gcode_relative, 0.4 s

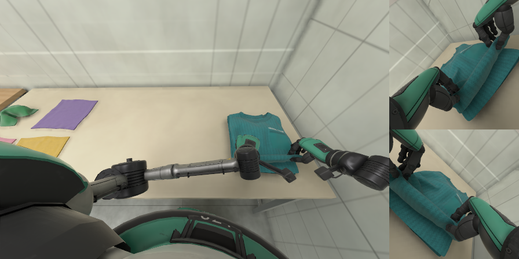R 431 -295 900, 18 8 -98, 90 40 19, 2, tips 19 30 124, 21 48 125, 7 46 125, -12 47 122, -28 49 109. L 395 -118 902, 19 -5 -98, -96 21 -20, 1, tips 13 -33 124, 22 -48 125, 5 -50 127, -13 -48 122, -27 -49 110. Base. Head 14 49. Camera 96 19 1378, 60 16 -78, 25 -97 -1

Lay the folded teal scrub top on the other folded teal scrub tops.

T1 G91 G1 X-26.0 Y-5.4 Z-18.9 A-0.9 B1.9 C1.3 S0.4
T2 G91 G1 X-25.3 Y-4.3 Z-18.6 A0.6 B1.6 C1.2 S0.0
